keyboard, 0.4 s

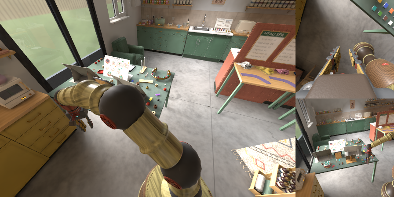R -393 641 366, -1 100 0, 97 1 26, 32. Base. Camera 950, 0 72 70, 100 0 0

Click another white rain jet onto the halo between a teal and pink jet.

B 26 115 -10.4
